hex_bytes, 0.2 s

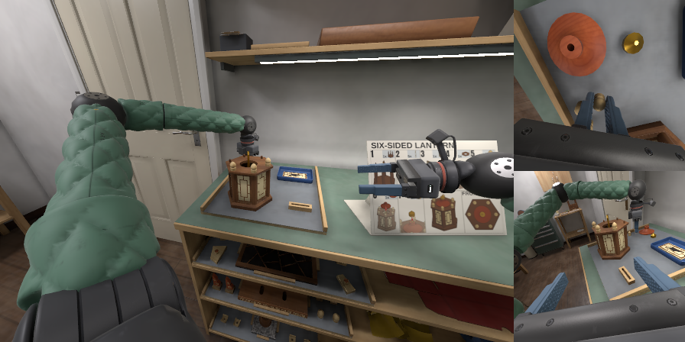R 267 203 379, -86 26 43, 45 0 89, 110. L -46 360 797, 0 100 0, 72 0 -69, 19. Base. Camera 420, 0 43 90, 100 0 0

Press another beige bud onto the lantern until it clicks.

80080080080080080000E74C8565ED800800800FFD800800800
